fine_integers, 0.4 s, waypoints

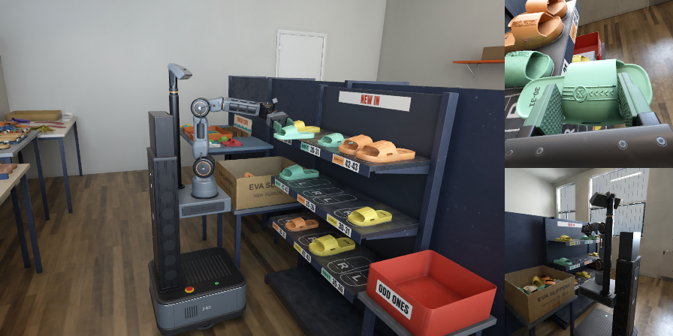R 386 -294 1138, 12 -94 -31, -99 -8 -13, 63. Base. Camera -403 -1671 1375, 39 88 -27, 92 -40 3
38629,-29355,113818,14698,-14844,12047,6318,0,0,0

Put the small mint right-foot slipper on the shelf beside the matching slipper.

46497,-29272,112725,14667,-14823,12036,5464,-1,0,-1
